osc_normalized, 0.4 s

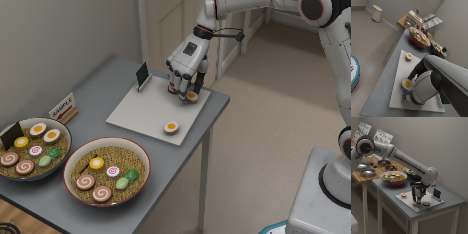R 601 -128 36, 0 1 -100, 25 97 1, 19, tips 21 38 177, 21 95 178, 9 62 104, -14 57 92, -30 55 84. Camera 176 836 955, 32 -64 -70, -90 -44 -1

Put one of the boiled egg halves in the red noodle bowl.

[-0.001, 0.004, 0.070, 0.000, 0.000, -0.014, 0.96, 0.003, 0.016, -0.005, 0.004, -0.021, -0.003, 0.001, -0.001, -0.036, 0.001, 0.003, -0.032, 0.003, 0.007, -0.021]
